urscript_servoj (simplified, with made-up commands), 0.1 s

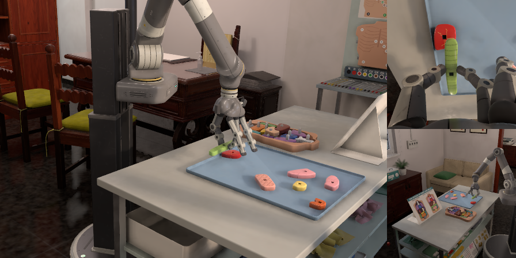R joints 57 30 29 123 -37 39 16, 438 -236 903, 0 -1 -100, 82 -57 1, 22, tips 0 -24 175, 30 107 171, 0 21 178, -30 106 170. Torso joints 784. Base. Camera 596 -1759 1450, -17 93 -31, 98 19 4
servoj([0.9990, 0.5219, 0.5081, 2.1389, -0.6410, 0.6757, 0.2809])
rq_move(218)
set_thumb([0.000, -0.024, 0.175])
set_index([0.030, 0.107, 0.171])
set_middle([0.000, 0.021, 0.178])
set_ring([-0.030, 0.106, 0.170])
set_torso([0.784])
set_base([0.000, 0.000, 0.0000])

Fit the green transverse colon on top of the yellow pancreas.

servoj([0.8900, 0.4955, 0.5323, 2.1538, -0.6314, 0.6959, 0.3956])
rq_move(243)
set_thumb([0.000, -0.012, 0.171])
set_index([0.030, 0.105, 0.172])
set_middle([0.000, 0.001, 0.171])
set_ring([-0.030, 0.098, 0.175])
set_base([0.000, 0.000, 0.0001])
